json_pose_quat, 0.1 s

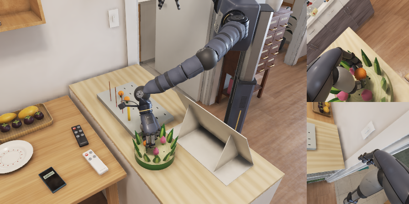R 402 -181 455, 0 0 -100, 100 0 0, 96, tips 15 -12 123, 21 106 124, 4 106 125, -13 107 122, -28 104 102. L 478 661 108, 3 3 -100, 47 -88 -1, 27, tips 15 -25 125, 24 -67 125, 7 -68 126, -10 -41 62, -21 -40 56. Base. Camera 412 1485 959, 4 -80 -60, -100 -6 2
{"right": {"position": [0.402, -0.181, 0.455], "rotation": [0.000, -0.707, -0.707, 0.000], "gripper": 0.096, "thumb": [0.015, -0.012, 0.123], "index": [0.021, 0.106, 0.124], "middle": [0.004, 0.106, 0.125], "ring": [-0.013, 0.107, 0.122], "little": [-0.028, 0.104, 0.102]}, "left": {"position": [0.478, 0.661, 0.108], "rotation": [0.012, -0.971, -0.240, -0.021], "gripper": 0.027, "thumb": [0.015, -0.025, 0.125], "index": [0.024, -0.067, 0.125], "middle": [0.007, -0.068, 0.126], "ring": [-0.010, -0.041, 0.062], "little": [-0.021, -0.040, 0.056]}, "base": [0.000, 0.000, 0.000]}

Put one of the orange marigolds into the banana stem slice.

{"left": {"position": [0.478, 0.661, 0.107], "rotation": [0.009, -0.971, -0.240, -0.018], "gripper": 0.012, "thumb": [0.016, -0.031, 0.124], "index": [0.024, -0.066, 0.126], "middle": [0.007, -0.065, 0.125], "ring": [-0.010, -0.041, 0.063]}}
